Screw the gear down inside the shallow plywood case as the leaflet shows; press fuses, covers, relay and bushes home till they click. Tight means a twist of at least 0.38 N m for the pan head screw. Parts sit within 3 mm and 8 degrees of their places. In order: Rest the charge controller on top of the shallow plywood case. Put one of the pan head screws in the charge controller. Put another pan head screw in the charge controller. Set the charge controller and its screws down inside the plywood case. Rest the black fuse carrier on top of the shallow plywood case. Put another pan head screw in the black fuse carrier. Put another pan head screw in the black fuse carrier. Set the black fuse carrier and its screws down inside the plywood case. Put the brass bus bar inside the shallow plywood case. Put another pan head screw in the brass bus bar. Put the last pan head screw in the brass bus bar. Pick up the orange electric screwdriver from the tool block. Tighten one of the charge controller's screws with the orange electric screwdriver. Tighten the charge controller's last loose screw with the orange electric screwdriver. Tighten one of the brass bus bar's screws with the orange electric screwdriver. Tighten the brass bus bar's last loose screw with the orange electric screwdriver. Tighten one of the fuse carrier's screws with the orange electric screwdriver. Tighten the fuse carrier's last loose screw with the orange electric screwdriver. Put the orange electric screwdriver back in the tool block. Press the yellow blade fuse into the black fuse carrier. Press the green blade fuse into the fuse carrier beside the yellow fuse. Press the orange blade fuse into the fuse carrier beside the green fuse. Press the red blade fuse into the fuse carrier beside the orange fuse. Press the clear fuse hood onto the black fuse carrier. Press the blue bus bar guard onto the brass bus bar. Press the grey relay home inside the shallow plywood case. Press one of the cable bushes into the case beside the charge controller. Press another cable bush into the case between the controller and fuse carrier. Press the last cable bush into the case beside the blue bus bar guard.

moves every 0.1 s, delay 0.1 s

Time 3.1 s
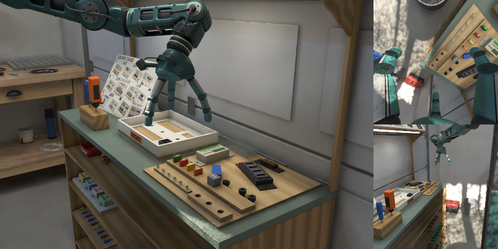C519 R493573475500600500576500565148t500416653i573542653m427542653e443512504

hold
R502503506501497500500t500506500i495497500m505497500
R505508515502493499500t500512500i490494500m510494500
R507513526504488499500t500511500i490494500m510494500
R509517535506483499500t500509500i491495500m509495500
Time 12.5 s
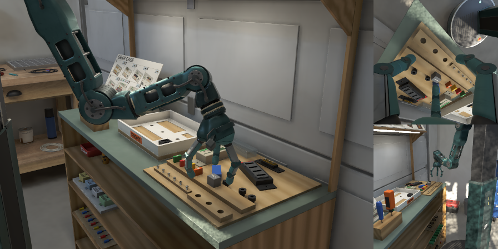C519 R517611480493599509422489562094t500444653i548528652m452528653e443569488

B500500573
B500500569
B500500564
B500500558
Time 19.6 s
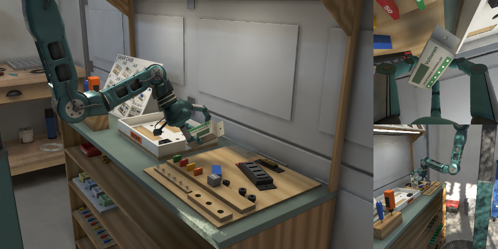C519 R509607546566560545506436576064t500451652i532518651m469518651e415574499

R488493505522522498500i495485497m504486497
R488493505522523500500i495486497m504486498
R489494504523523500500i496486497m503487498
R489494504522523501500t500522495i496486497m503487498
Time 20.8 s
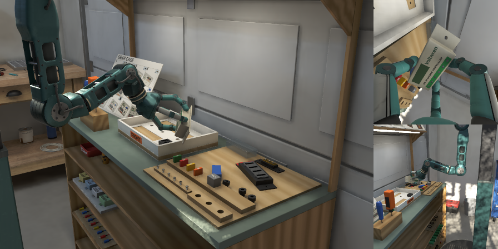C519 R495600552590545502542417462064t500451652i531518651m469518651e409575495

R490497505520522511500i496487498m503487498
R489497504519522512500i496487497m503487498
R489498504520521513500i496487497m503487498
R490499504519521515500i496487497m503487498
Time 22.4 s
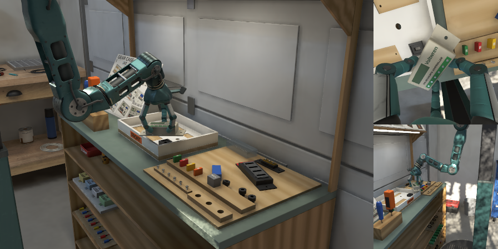C519 R477613558503600501480501402064t500451652i532518651m469518651e420574503

R500504500500500501500i496487498m503487498
R499500499500500500500i497487498m503487498
Ri496487498m503487498
R500500500i496487497m503487498
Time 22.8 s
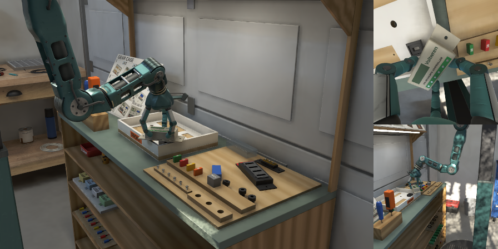C519 R477615558500600501479501402064t500451652i532518651m469518651e420574503

R501503500i496487497m503488498
R501506500i496487497m503488498
R500507500i496487498m503487498
R500505500i496486498m503487498
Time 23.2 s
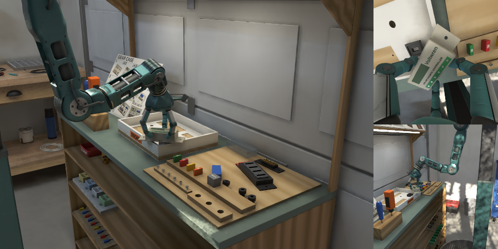C519 R477617558500600500479501402064t500451652i532518651m469518651e420574503

Rt500523495i496486498m503487498
Ri496486497m503487498
R500500500i496487497m503487498
Rt500522495i496487497m503488498
Rt500517497i497491499m502491499
R500501500t500506500i499497500m501497500
Rt500499500i501500500m499500500
Rt500499500i501501500m499501500
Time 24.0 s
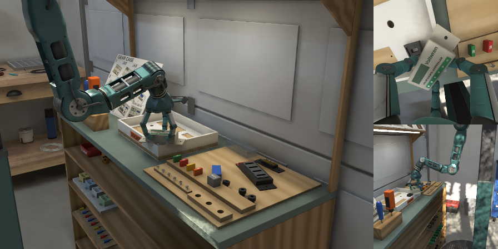C519 R477618558501600501479501402067t500449653i532519651m468518651e420574503

Rt500499500i502501500m498501500
Rt500499500i503501500m497502500
Rt500495500i507504500m493504500
Rt500491500i515509501m485509501
Rt500494500i512507501m488507501
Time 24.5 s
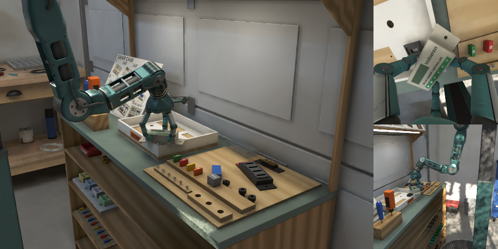C519 R477618558501600501479501402082t500444653i540523652m461523652e420574503

Rt500499500m493504501
R500499500t500504500i502501500
R500496500t500505500
R500492500t500502500i497499500m502499500
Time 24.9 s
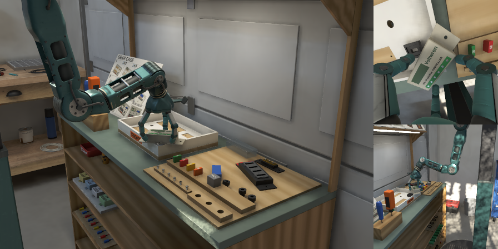C519 R477618558501600501479501402092t500444653i547527652m454527653e420574503

R500490500t500506500i493496500m507496500
R500488500t500511500i490494500m510494500
R500486499t500511500i490494500m510494500
R500485497t500499500i490494500m510494500
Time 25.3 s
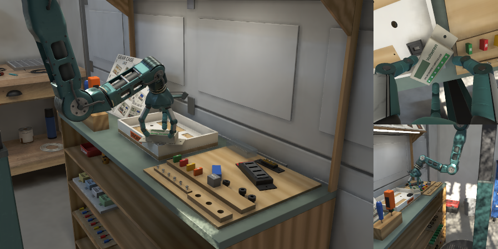C519 R477613558501600501479501402072t500454653i538522652m462522653e421574504

R500488491500498500500i490494500m511494500
R500491485500497500500i490494500m511494500
R500496480499496501500i490494500m511494500
R499500478499495501500i490494500m511494500
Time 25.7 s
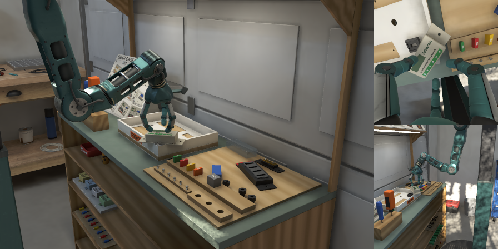C519 R477609552500600500483500402057t500449653i526515653m474515653e421574502

R499503478500495500500i489494500m511494500
R499505478500496500500t500503500i498499499m503498499
R500506478499496500500t500511499i493496496m508496496
R500508479499495500500t500504500i496498500m503498500
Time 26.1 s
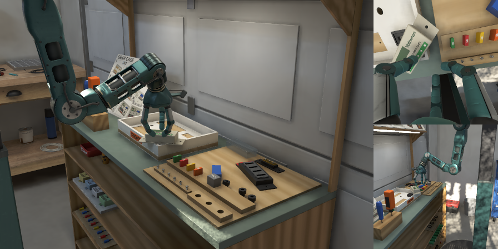C519 R476610542500600500489500401042t500453653i518511651m483510652e418574499

R500510480500495500500t500507500i498499501m502499501
R499511480500496500500t500509500i499500502
R499512482499497500500t500512500
R500513484499497500500t500513500
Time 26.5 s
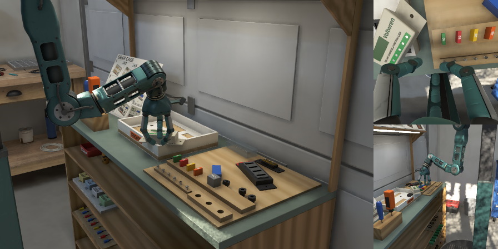C519 R476615534501600500496500400031t500464653i516509652m485509653e415575497

R500514486499497500500t500512500
R500514488500497500500t500513500
R500513491t500508499i498499499m502499499
R500512494500499500500t500506497i490494495m509495495
